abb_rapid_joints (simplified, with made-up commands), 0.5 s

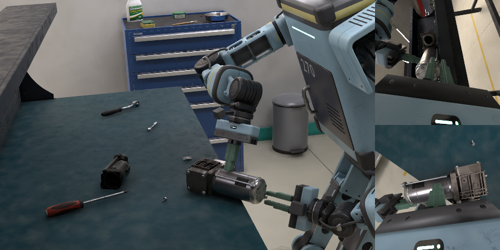R joints 81 11 -90 113 -138 81 55, 372 83 85, 31 31 -90, 72 -69 2, 0. L joints -10 41 -36 110 15 28 66, 271 130 2, 71 -70 2, 26 25 -93, 14. Torso joints 468. Base. Camera 655 1385 697, -13 -93 -34, -99 15 -5
T_ROB_R: MoveAbsJ [81.4,11.3,-89.9,113.0,-138.2,80.8,54.8], v10, fine, tool0;
T_ROB_R: g_MoveTo 0.0;
T_ROB_L: MoveAbsJ [-9.9,41.1,-35.9,109.5,15.2,28.3,66.5], v10, fine, tool0;
T_ROB_L: g_MoveTo 13.8;
Set_torso [468.3];
Set_base [0.0,0.0,0.0];

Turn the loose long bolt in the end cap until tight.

T_ROB_R: MoveAbsJ [80.8,11.1,-90.6,111.8,-138.4,80.1,54.5], v20, fine, tool0;
T_ROB_L: MoveAbsJ [-13.9,35.7,-27.9,109.2,-2.7,27.4,37.0], v80, fine, tool0;
T_ROB_L: g_MoveTo 0.0;
Set_base [0.0,-0.1,0.0];
